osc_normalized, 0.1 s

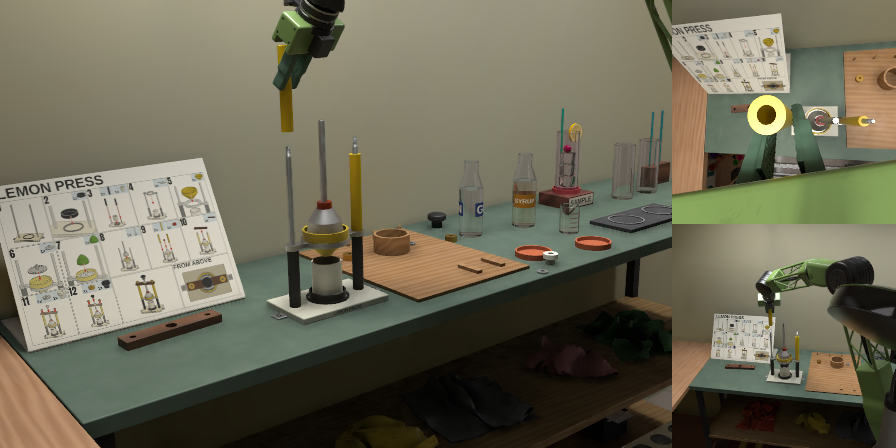R 870 111 410, 52 -25 -82, -43 -90 0, 20. Base. Camera 395 1438 536, 27 -93 -25, -96 -27 -3

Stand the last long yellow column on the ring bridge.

[0.002, 0.002, -0.012, 0.000, 0.000, 0.000, 0.81, 0.000, 0.000, 0.000]
